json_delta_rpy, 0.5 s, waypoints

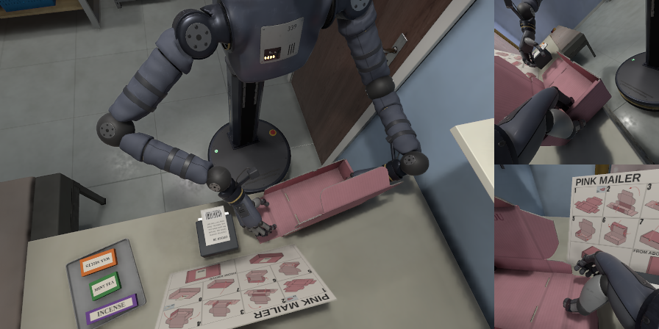R 508 -164 910, 10 63 -77, 99 -15 0, 60, tips 15 9 124, 21 84 125, 4 85 125, -13 85 121, -28 87 109. L 503 178 854, 0 0 -100, 22 97 0, 3, tips 18 -37 124, 22 -56 126, 3 -53 125, -13 -50 120, -27 -51 109. Base. Camera 634 -320 1739, -35 17 -92, 36 93 4

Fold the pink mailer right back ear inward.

{"right": {"position": {"x": -4.7, "y": 47.4, "z": -17.1}, "rotation": {"roll": -3.0, "pitch": 0.4, "yaw": 4.6}, "grip": 0.62, "thumb": {"thumb_x": 0.1, "thumb_y": 0.4, "thumb_z": -0.2}, "index": {"index_x": 0.0, "index_y": -0.1, "index_z": 0.0}, "middle": {"middle_x": -0.2, "middle_y": 0.2, "middle_z": 0.0}, "ring": {"ring_x": 0.0, "ring_y": -0.1, "ring_z": 0.0}, "little": {"little_x": -0.1, "little_y": 0.0, "little_z": 0.0}}, "left": {"position": {"x": -0.1, "y": -0.1, "z": -0.4}, "rotation": {"roll": 0.1, "pitch": 0.0, "yaw": 0.0}, "grip": 0.00, "thumb": {"thumb_x": -2.0, "thumb_y": -31.0, "thumb_z": -15.0}, "index": {"index_x": -2.6, "index_y": 20.8, "index_z": -9.5}, "middle": {"middle_x": 1.1, "middle_y": 7.2, "middle_z": -3.8}, "ring": {"ring_x": 0.0, "ring_y": 0.5, "ring_z": -0.2}, "little": {"little_x": 0.2, "little_y": -0.8, "little_z": 0.0}}, "base": {"forward": 0.0, "left": 0.0, "turn_left": -0.1}}
